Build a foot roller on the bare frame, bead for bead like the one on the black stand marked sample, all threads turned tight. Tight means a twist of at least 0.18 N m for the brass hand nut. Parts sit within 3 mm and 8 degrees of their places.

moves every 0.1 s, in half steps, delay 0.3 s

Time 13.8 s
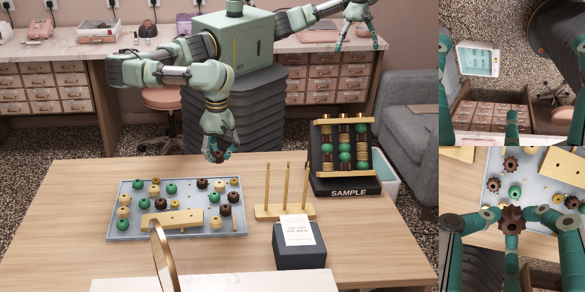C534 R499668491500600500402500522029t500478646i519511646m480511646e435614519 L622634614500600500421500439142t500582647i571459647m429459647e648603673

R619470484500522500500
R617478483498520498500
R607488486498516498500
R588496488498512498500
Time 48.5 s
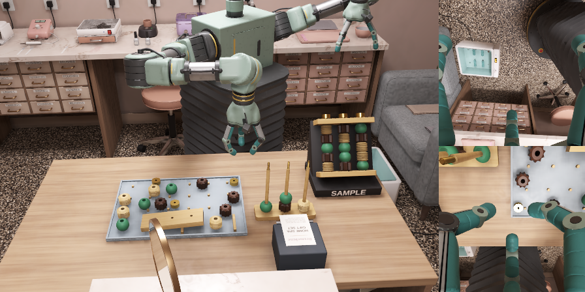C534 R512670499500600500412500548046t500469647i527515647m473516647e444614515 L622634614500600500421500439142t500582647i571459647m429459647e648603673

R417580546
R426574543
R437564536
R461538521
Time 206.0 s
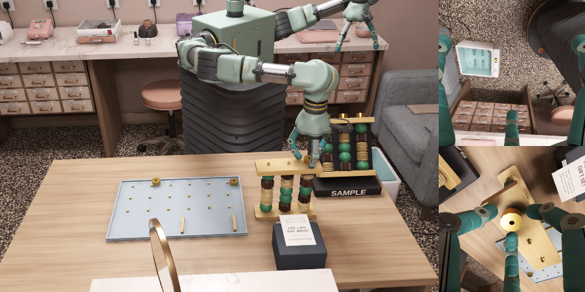C534 R560668482500600500420500440040t500472647i524515647m476514646e495610513 L622634614500600500421500439142t500582647i571459647m429459647e648603673

R498498502500380500500
R498498502500420500500
R496498501500464500500
hold
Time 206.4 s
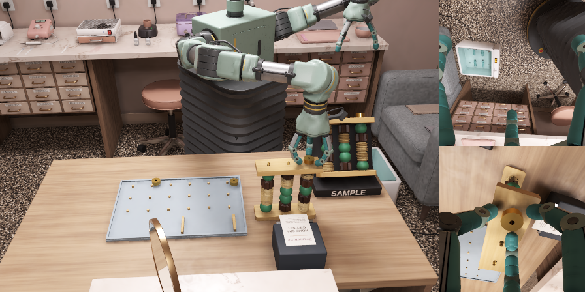C534 R559668482500600500491500400040t500472647i524515647m476514646e495608513 L622634614500600500421500439142t500582647i571459647m429459647e648603673

hold
R498498502
Rt500506500i496497500m504498500
R500500502500502500500
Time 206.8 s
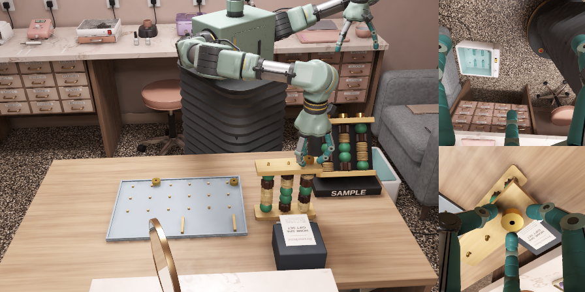C534 R559668482500600500527500404040t500472647i524515647m476514646e495607513 L622634614500600500421500439142t500582647i571459647m429459647e648603673

R498500500500506500500t500506500i496497500m504498500
R498498502500512500500t500504500i495497500m504498500
R498498502500524500500t500501500i498499500m502499500
R498498502500542498500t500506497i493496497m506496497
R498498502500568498500t500509496i491494495m510494495
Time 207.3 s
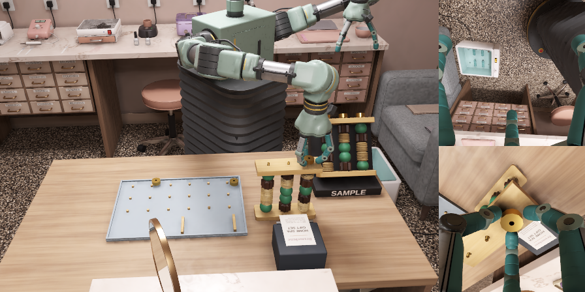C534 R560668482500600500525500403031t500478647i521512647m479512646e496607513 L622634614500600500421500439142t500582647i571459647m429459647e648603673

R498498502500596500500t500506497i495497497m506497497
R498498502500616500500t500508497i492496496m508495497e506518497
R498498502500626500500t500510496i489494495m510494495
R498500502500628500500t500512495i486492493m513492493
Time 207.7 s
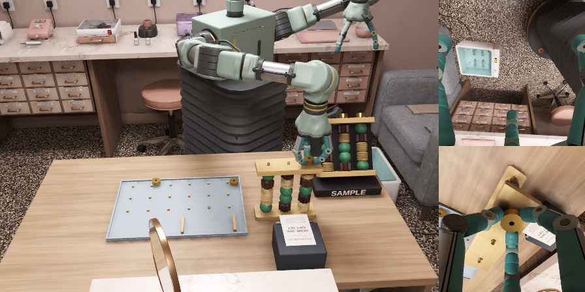C534 R560668482500600500499500400024t500480646i517510646m482510645e495608513 L622634614500600500421500439142t500582647i571459647m429459647e648603673

R498500502500628500500t500513494i484491491m514491492
R498500500500628500500t500514493i483491490m515490491
R496500501500628500500t500513494i484491491m515490492
R496500501500628500500m515491492
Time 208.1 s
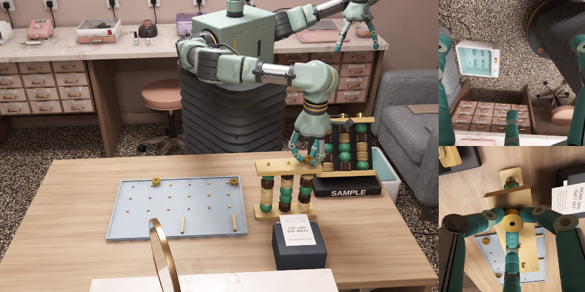C534 R560669482500600500428500430022t500481646i517510645m483510645e495610513 L622634614500600500421500439142t500582647i571459647m429459647e648603673

R496500501500628500500
R498500502500628500500
R498498502500628500500
R498498502500628500500
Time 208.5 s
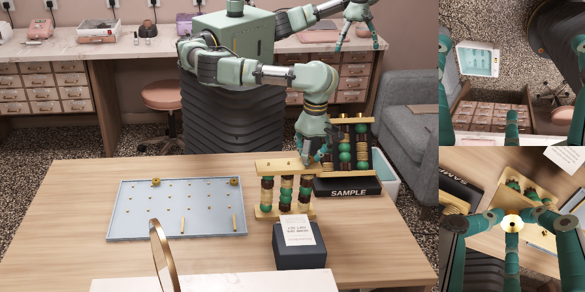C534 R560669482500600500400500507022t500481646i516510645m483510645e495612512 L622634614500600500421500439142t500582647i571459647m429459647e648603673

R496500501500628500500
R496500501500628500500e506524497
R498500502500628500500
R498498502500628498500
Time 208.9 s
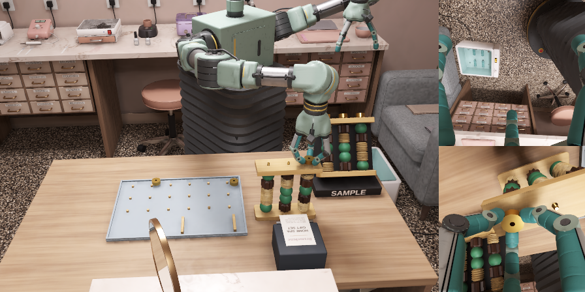C534 R560669482500600500439500579022t500482646i516510645m483510645e495614512 L622634614500600500421500439142t500582647i571459647m429459647e648603673

R498498502500628498500
R498498502500628500500
R498500502502628500500
R498500502500626500500
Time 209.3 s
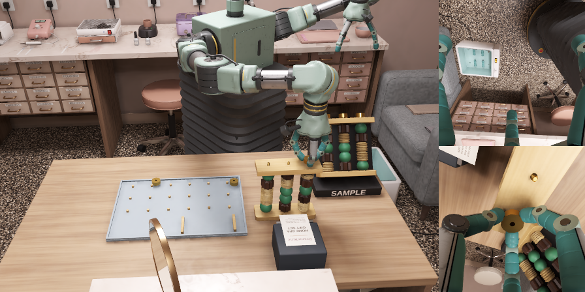C534 R560669482500600500518500598022t500481646i517510645m483510645e495617511 L622634614500600500421500439142t500582647i571459647m429459647e648603673

R498500502500626498500
R498500502500628500500
R498498502500628498500
R498498502500628500500
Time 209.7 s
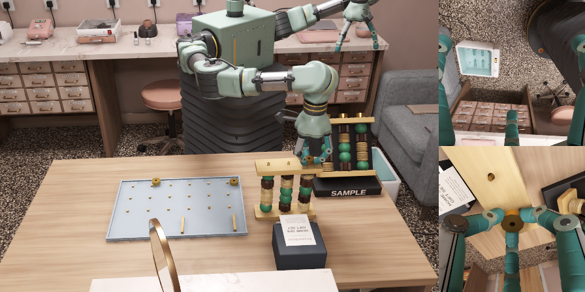C534 R560669482500600500585500552022t500481646i517510645m483510645e495620511 L622634614500600500421500439142t500582647i571459647m429459647e648603673

R498500502500628500500
R498500502500602500500
R498498502500558498500
hold
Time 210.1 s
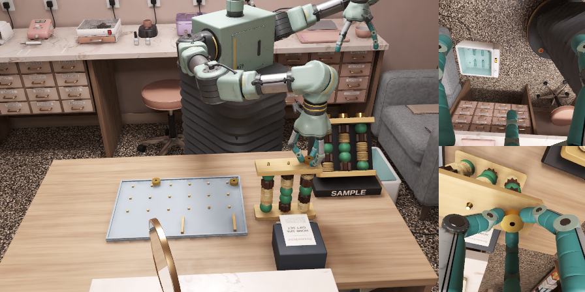C534 R559669482500600500596500471022t500481646i517510645m483510645e496623510 L622634614500600500421500439142t500582647i571459647m429459647e648603673

hold
hold
R498498500500492500500t500510496i487493494m511494495
R498496500500482500500t500503498i496498498m504498498
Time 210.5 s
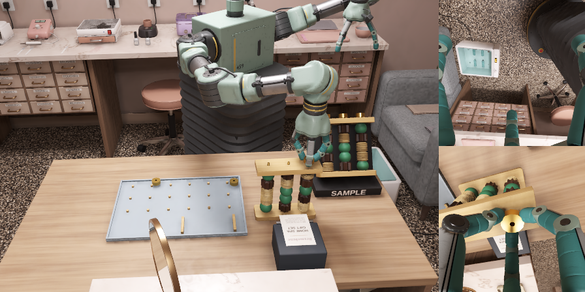C534 R559669482500600500573500431022t500481646i517510645m483510645e496625510 L622634614500600500421500439142t500582647i571459647m429459647e648603673

R498494500500464500500t500499500i501500500m499500500
R498494502500444500500t500498500i502501500m499501500
R498494502498416500500t500497500i503501500m498502500e508494501
R498496502498392500500t500496500i503501500m497503500
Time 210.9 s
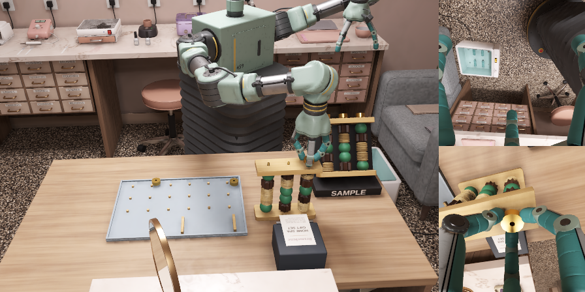C534 R559669482500600500576500435023t500481646i517510645m483510645e496625510 L622634614500600500421500439142t500582647i571459647m429459647e648603673

R498496502500378500500t500494500i506503500m495503500
R498496502500372500500i504502501m496502501
R498498502500372500500t500497500i503502501m497502501
R498498502500372500500m498501501
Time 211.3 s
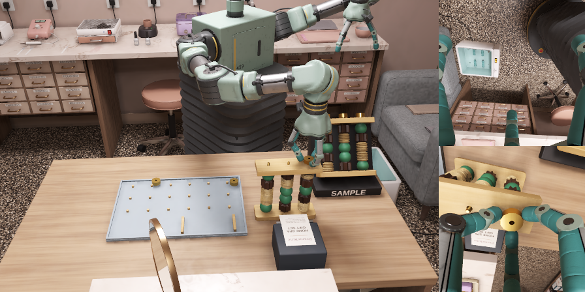C534 R560669482500600500598500480030t500477646i520512646m480511645e496623510 L622634614500600500421500439142t500582647i571459647m429459647e648604673

R498498502500374500500
R498496502500372500500
R498498502498372500500
R498498502498372500500
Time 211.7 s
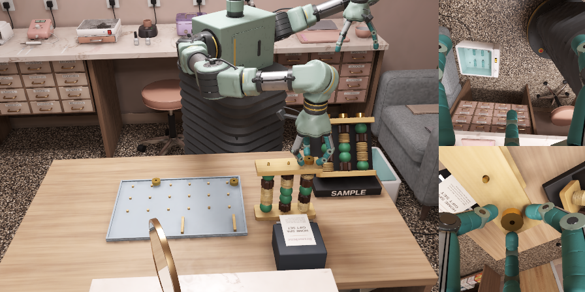C534 R560668482500600500580500559039t500472646i524514647m476514646e495620511 L622634614500600500421500439142t500582647i571459647m429459647e648603673

R496498503500372500500
R496496501500372500500
R498496502500372500500
R498498502500374500500
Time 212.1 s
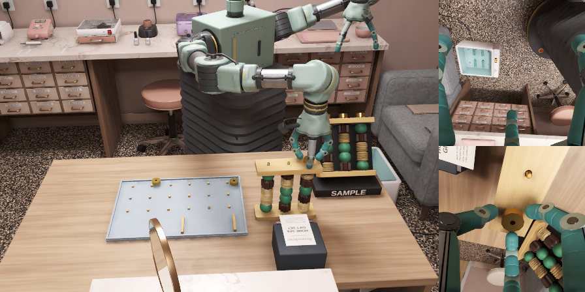C534 R560668482500600500509500600040t500472646i524514647m476514646e495616511 L622634614500600500421500439142t500582647i571459647m429459647e648603673

R498498502500372500500
R498496502500372500500
R498496502498372500500
R498498502500372500500
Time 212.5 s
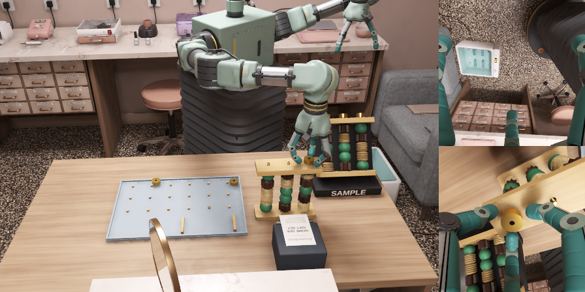C534 R560668482500600500432500573040t500472646i524514647m476514646e495613512 L622634614500600500421500439142t500582647i571459647m429459647e648603673

R496498501500372500500
R498498502500374500500
R496498501500374500500e506502501
R498498502500372500500
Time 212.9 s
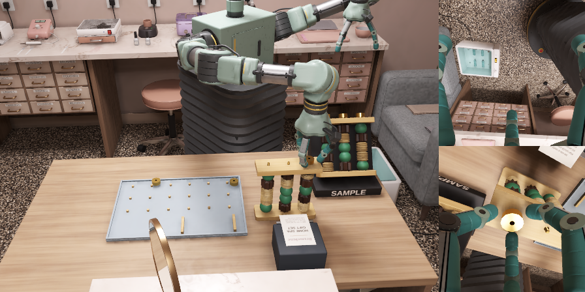C534 R560668482500600500400500498040t500472646i524514647m476514646e495611513 L622634614500600500421500439142t500582647i571459647m429459647e648603673

R496498501500372500500
R498498502500372500500
R498498502500372500500
R498496502500380500500
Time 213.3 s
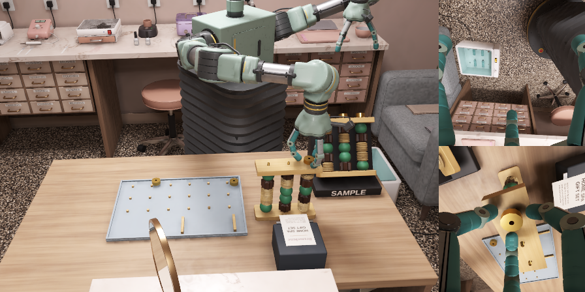C534 R560668482500600500434500425040t500472646i524514647m476514646e496610513 L622634614500600500421500439142t500582647i571459647m429459647e648603673

R498498502500418500500
hold
hold
R496498501
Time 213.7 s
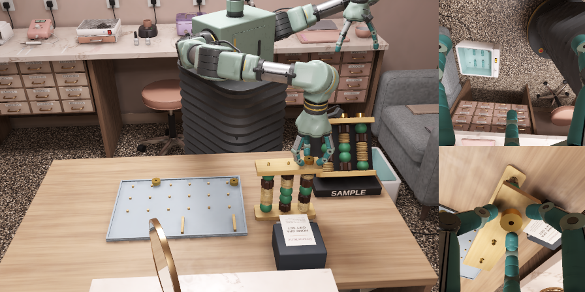C534 R560668482500600500511500401040t500472646i524514647m476514646e496608513 L622634614500600500421500439142t500582647i571459647m429459647e648603673

hold
Rt500507500i493496500m507496500
R496496501500502500500t500511500i490494500m510494500
R496496501500506500500t500503500i496498499m503498499
R496498501500512500500t500511495i484491492m516491492
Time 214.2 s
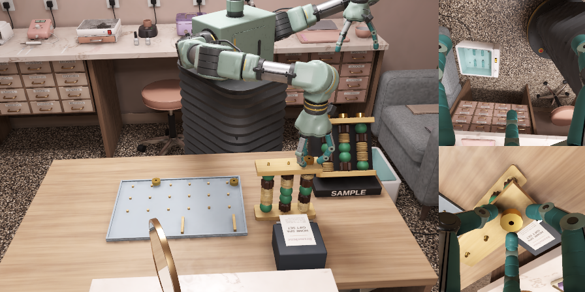C534 R560668482500600500528500404040t500472646i524514647m476514646e496608513 L622634614500600500421500439142t500582647i571459647m429459647e648603673

R496498501500524498500t500521488i473484481m527484481
R497498504500542498500t500528483i466480473m533481474
R497496504500568500500t500527484
R497496504500594500500m530481476
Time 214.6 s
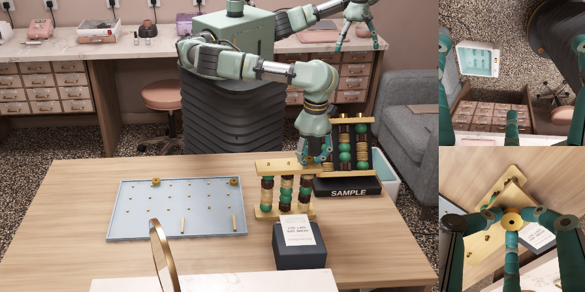C534 R559668482500600500524500403024t500480646i517510646m483510646e496608513 L622634614500600500421500439142t500582647i571459647m429459647e648603673

R498496502500612500500
R498496502500618500500m530480476
R498498502500620500500
R498500502500620500500
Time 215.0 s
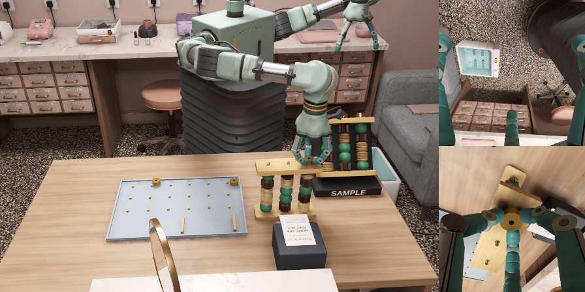C534 R559669482500600500483500401020t500481645i515509645m486510645e495608513 L622634614500600500421500439142t500582647i571459647m429459647e648603673

R498504502500620500500
R498506502500622500500
R498510502500622500500e507526495
R498512502500620500500
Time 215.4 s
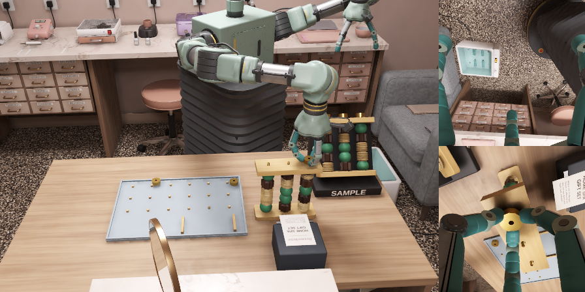C534 R559669482500600500419500442020t500481645i515509645m486510645e495610513 L622634614500600500421500439142t500582647i571459647m429459647e648603673

R498514500500620500500i469480475m529479476
R498514500500620500500
R498512500502622500500
R498512500502620500500
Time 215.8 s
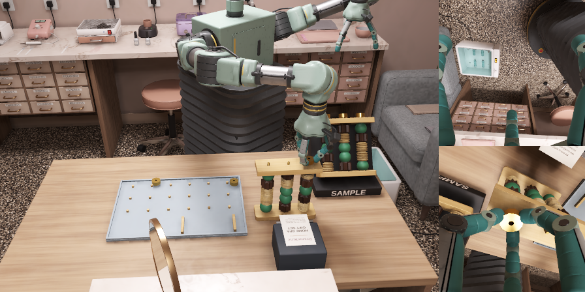C534 R559669482500600500402500517020t500481645i515510645m486510645e495613512 L622634615500600500421500439142t500582647i571459647m429459647e648603673

R498512500502620500500
R496512499502620502500
R496512499502610502500
R496512499502590502500
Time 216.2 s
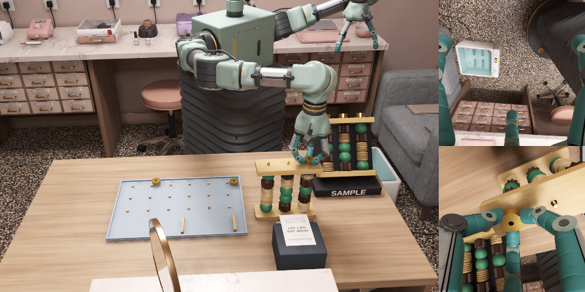C534 R560669482501600500443501582020t500481645i515510645m486510644e495615511 L622634615500600500421500439142t500582647i571459647m429459647e648603673

R496512499500572500500
R496512501500564500500i470479475m528478476
R496512501500564500500
R496512499502564500500
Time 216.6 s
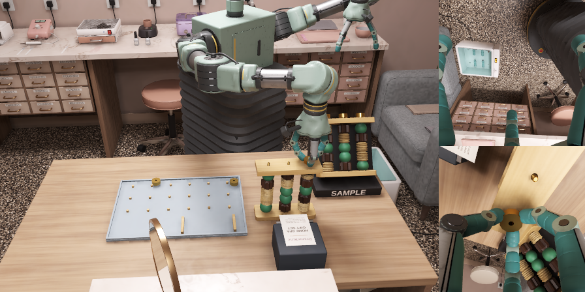C534 R560669482500600500511500599020t500481645i515510645m486510644e495617511 L622634614500600500421500439142t500582647i571459647m429459647e648603673

R494512499502564500500
R494512499502562500500e508524497
R494512501502562500500
R494512501502564500500
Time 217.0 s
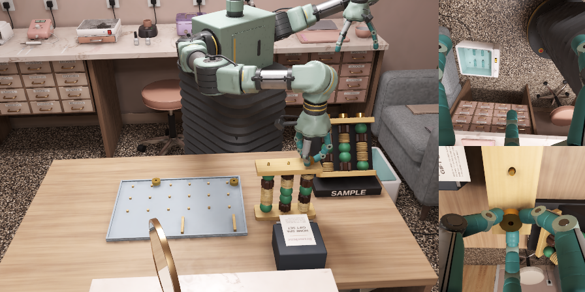C534 R560669482501600499551500586020t500481645i515509645m485509644e495618511 L622634614500600500421500439142t500582647i571459647m429459647e648603673

R494512501502556502500
R494512501502540502500i470480476m528477476
R494512501500528500500
R496498501500498500500
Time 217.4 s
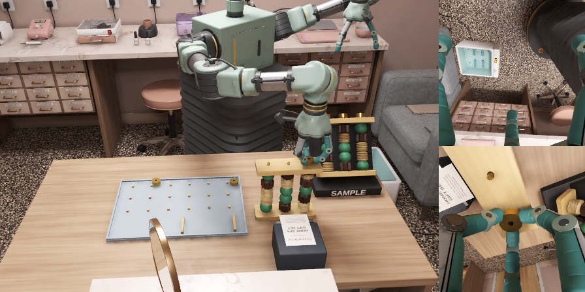C534 R560669482501600500581499558020t500481645i515509645m486510644e495620511 L622634614500600500421500439142t500582647i571459647m429459647e648604673

R496498501500488500500i469482476m526476477
hold
hold
hold
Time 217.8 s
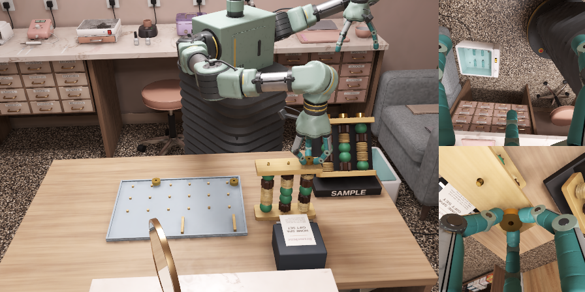C534 R560669482501600499590500543020t500481645i516508645m486510644e495621511 L622634614500600500421500439142t500582647i571459647m429459647e648604673

R496504501
R496508499500502500500
R496512499
R496514501500504500500
R496514499502510500500
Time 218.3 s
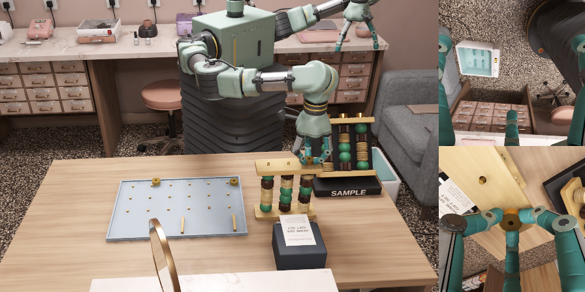C534 R560669482500600499588500547020t500480645i515509645m485509644e495620511 L622634614500600500421500439142t500582647i571459647m429459647e648603673

R496514499502518500500
R496514499502524500500
R496514501500526500500i469482477m526475477
R496514499500528500500
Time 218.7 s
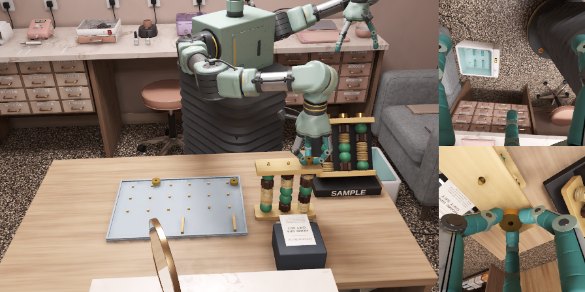C534 R560669482501600499589500545020t500480645i515508644m486509644e495621511 L622634615500600500421500439142t500582647i571459647m429459647e648603673

R496514499502526500500
R496514499502518500500
Rt500528483i469484477m524474477
hold
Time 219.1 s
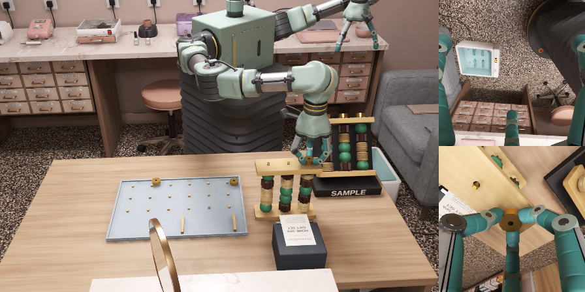C534 R560669482501600499595500530020t500480645i516507644m486510644e495622511 L622634615500600500421500439142t500582647i571459647m429459647e648604673

hold
R494502501t500515493i483491491m515488491
R494494501t500499500i500499500m501500500
R496492501t500498500i501500500m499500500
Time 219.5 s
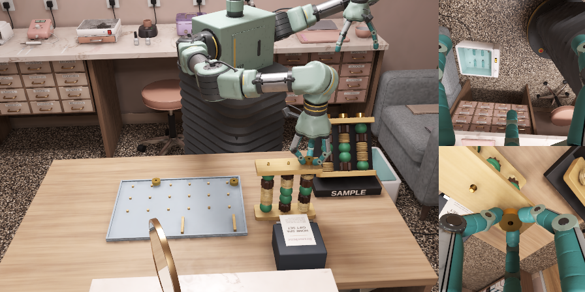C534 R560669482501600499597499523020t500480645i516507644m486509644e496622511 L622634615500600500421500439142t500582647i571459647m429459647e648604673

R496490501500502500500t500497500i501501500m498500500
R496488501t500497500i502501500m497500500
R494480503
R489460505500496500500t500499500i501501499m498500499
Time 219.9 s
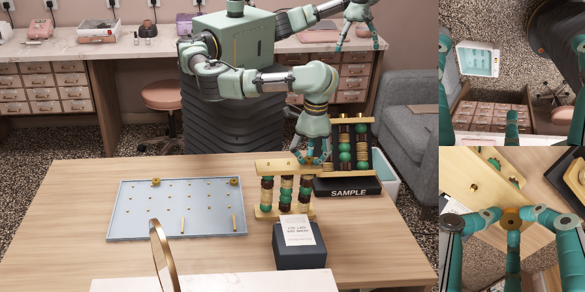C534 R560669482500600500597500523025t500477645i519508645m485511645e496621511 L622634614500600500421500439142t500582647i571459647m429459647e648603673

R477442509500492500500t500501499
R445444519500484500500t500499501i503503501m496502501
R409462530500476500500t500498501i503504501m495502502
R386486537500470500500t500497501i503503501
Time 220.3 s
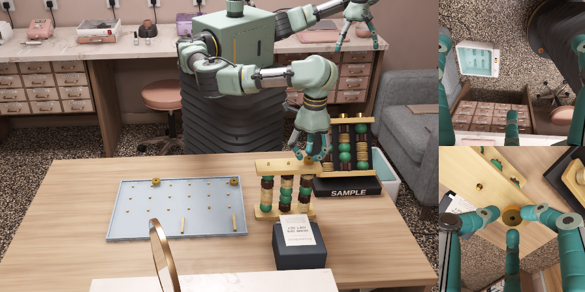C534 R559664482500600500597500524029t500475645i520509645m482511645e495619511 L622634614500600500421500439142t500582647i571459647m429459647e648603673

R378502538500468500500i502502501m497501501
R380516541502464500500
R382522541502460500500m498500500
R384526541502458500500
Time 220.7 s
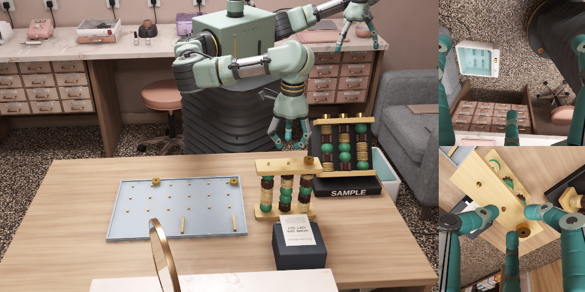C534 R542658488501600499592500539036t500473646i523513646m478513646e479614509 L622634614500600500421500439142t500582647i571459647m429459647e648603673

R384530539502458502500i500501500m499500500
R386532539502458502500
R388534538500458500500
R390536538500458500500
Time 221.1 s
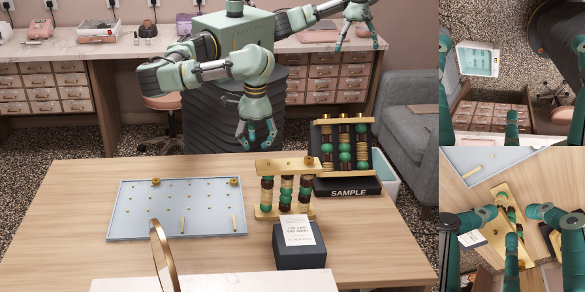C534 R520662495501600499579500561039t500472646i524513647m476514646e455618511 L622634614500600500421500439142t500582647i571459647m429459647e648604673

R392538538502458500500
R392540538502458502500
R392542538500458502500
R390544538500458502500
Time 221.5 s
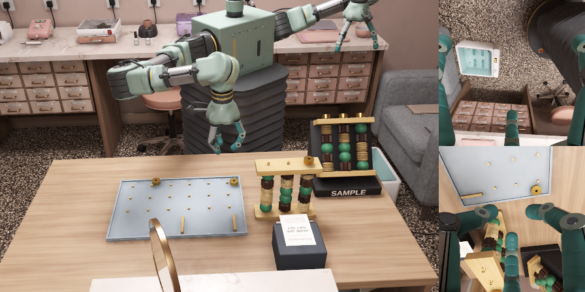C534 R498669502501600499559500581039t500472646i524514647m476514646e433623518 L622634614500600500421500439142t500582647i571459647m429459647e648604673

R390548538500458500500
R392550536500460500500
R394552536500462500500
R396554537500466502500
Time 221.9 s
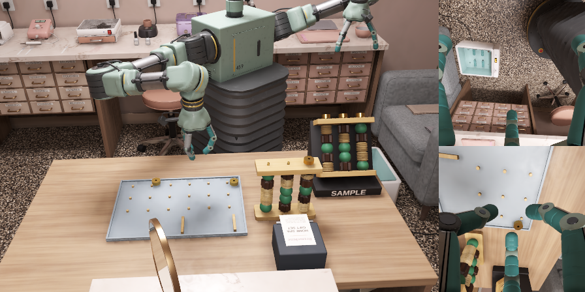C534 R478678509500600500534500594039t500472646i524514647m476514646e414629531 L622634614500600500421500439142t500582647i571459647m429459647e648604673

R398558537500468502500
R409560532500472502500e452516588
R426556526500478500500
R455536516500488500500
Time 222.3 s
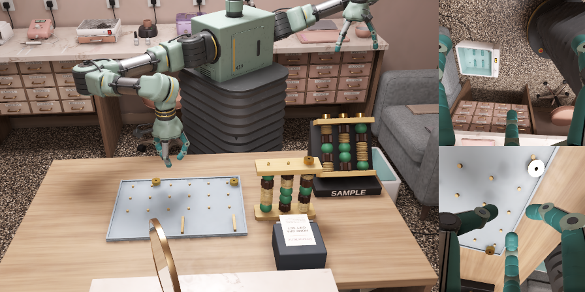C534 R457689515500600500511500599039t500472646i524514647m476514646e399633549 L622634614500600500421500439142t500582647i571459647m429459647e648604673

hold
hold
R500496502
hold
